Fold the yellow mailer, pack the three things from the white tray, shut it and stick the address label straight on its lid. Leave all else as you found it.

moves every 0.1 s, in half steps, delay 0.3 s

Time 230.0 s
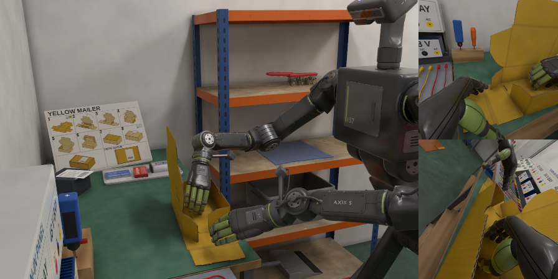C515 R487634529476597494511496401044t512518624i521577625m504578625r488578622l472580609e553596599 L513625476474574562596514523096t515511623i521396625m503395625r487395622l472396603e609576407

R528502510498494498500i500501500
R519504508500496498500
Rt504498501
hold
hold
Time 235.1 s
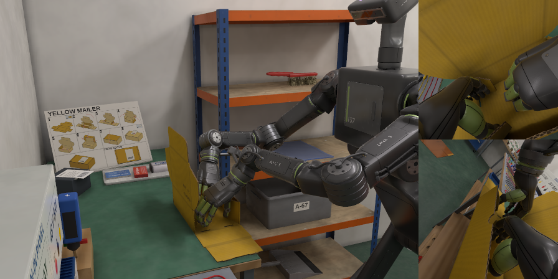C515 R494634532476597493518497402046t514517624i521577625m504578625r488578622l472580609e557598604 L498631509490598519591501541068t514494625i521411625m503412625r488411622l473411609e574581447

Ri500501500
Lt501501500
Rt502501500 Lt501500500
Lt501499500
Lt500499500
Lt500499500
Lt500499500
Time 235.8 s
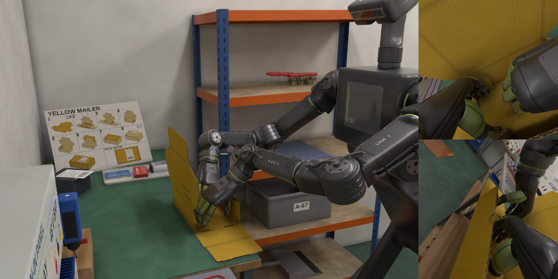C515 R494634532476597492518497402045t514517624i521577625m504578625r488578622l472580609e557598604 L498631509490598519591501541072t515498624i521411625m504411625r488410622l472408608e574581449

Rt503501500 Lt500499500
hold
Rt503501501 Lm501498499
Lt500499500
Lt500499501
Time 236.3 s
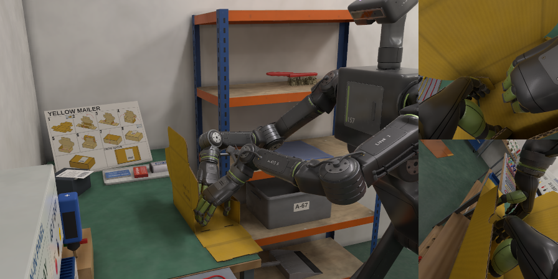C515 R494634532476597492518497402046t514517624i521577625m504578625r488578622l472580609e557598604 L498631509490598519591501541071t515496624i521411625m504411625r488410622l472408608e574581449

Lm500498500
hold
hold
Rt504501500 Lt500502499m500499500
Lt500499499i500502500m500501500
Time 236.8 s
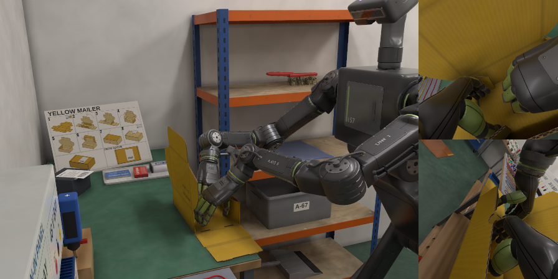C515 R494634532476597492518497402046t514517624i521577625m504578625r488578622l472580609e557598604 L498631509490598519591501541070t515495625i521411625m504410625r488410622l472408608e574581449

Lt500494500i500505500m500503500
Rt504500501 Lt500491500m500504500
Ri500499500 L502498498t500495500i500502500m500502500
Lt501500500i500499500
L501500496t500504500m500498500
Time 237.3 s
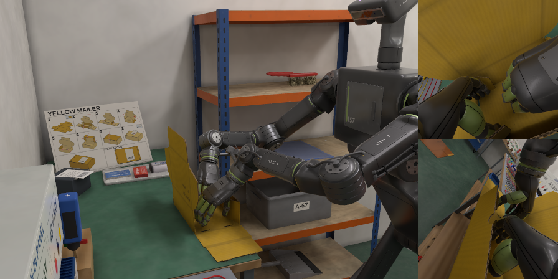C515 R494634532476597492518497402046t515517624i521578625m504578625r488578622l472580609e557598604 L498631509490598519591501541064t515492625i521414625m504412625r488410622l472408608e574581449

Lt500505500i500498500
hold
Lt500504500i500498500
hold
hold
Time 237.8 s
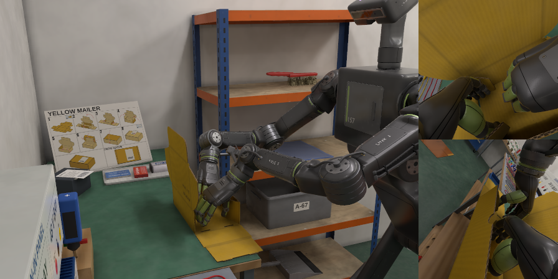C515 R494634532476597492518497402045t515517625i521577625m504578625r488578622l472580609e557598604 L498631509490598519591501541062t515490625i521413625m504413625r488410622l472408608e574581448

hold
Rt504500500 L509496475509502506500t500496500i500504500m500502500r500504500l500504501e514500462
L519492451518504510500t500490499i500508500m500505500l500505501
L524486438522504511500t501481498i500512500m500508500r500504500
L526478436521504509500t501477496i500515499m500509499r500503500l500503500
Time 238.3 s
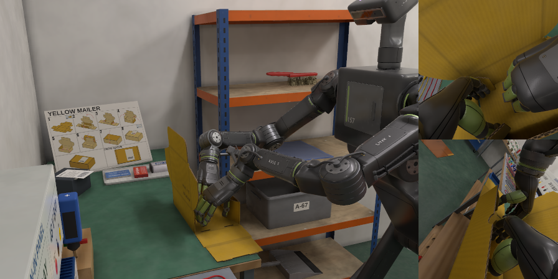C515 R494634532476597492518497402045t515517625i521577625m504578625r488578622l472580609e557598604 L498631509490597520591502540065t515492625i521412625m504413625r488410622l472408608e574581448

L532468435513504505500t500506500i500498500m499500500
Ri500501500 L536460436503504503500t499512501i500495500m500498500r500503500l500502500e544474430
L543464444494508507500m500497501e542472438
L545474453484514515500t500505500i500499500m500501500r500503500l500502500
L544490467481516520500t500501500m500501500
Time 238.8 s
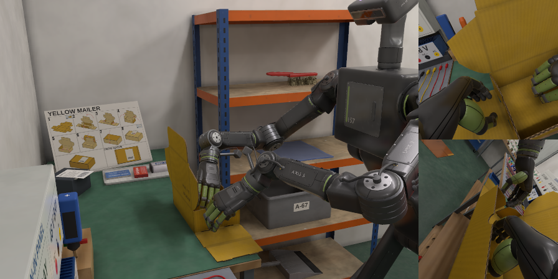C515 R494634532476597493518497402046t515516624i521576625m504578625r488578622l472580609e557598604 L506625492483592535593503538041t516477623i521424625m504420625r488416622l473415609e587582427

L542498478481516522500t500498500r500502500l500502500
L540502484480516524500t500499500i500501500m500501500
L538504486480518524500m500500501r500502500l500501500
L538504486480518524500t500495500i500503500m500501500
L538504486480516524500t500500501i500500501r500502500l500502500
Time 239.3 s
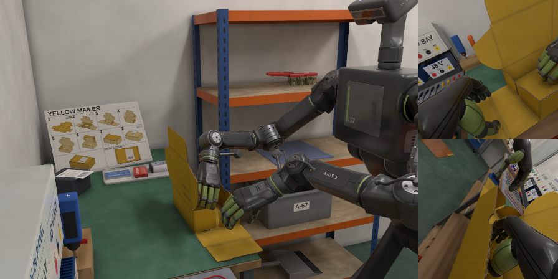C515 R494634532476597493518497402046t515516624i521577625m504578625r488578622l472580609e557598604 L517621481471593524594524523052t515486624i521420625m504419625r488419622l473418609e599578414

L540504484482516525500t500494500i500503500m500502499
L538504484482516525500t500500501i500501500m500503500r500502500l500502500e550500478
Rt504501501 L538504486480516524500t500495499i500503499m500501500r500501500e547498480
L536504487481516522500t500501500i500501500m500502500e547500484
L522504493489510514500t500501500i500499500e531500490
